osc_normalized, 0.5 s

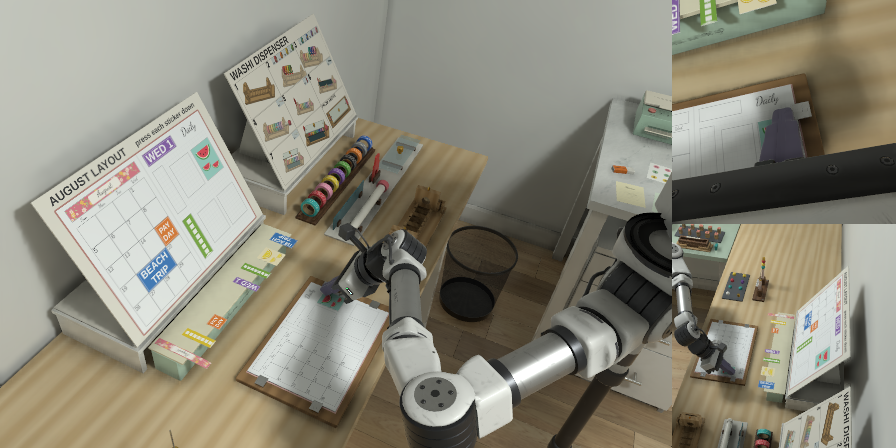R 719 -188 32, 61 -20 -77, -31 -95 1, 0. Camera 645 632 908, 6 -76 -65, -99 -14 7

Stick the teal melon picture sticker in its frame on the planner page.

[0.016, 0.077, -0.027, 0.000, 0.000, 0.000, 0.99]
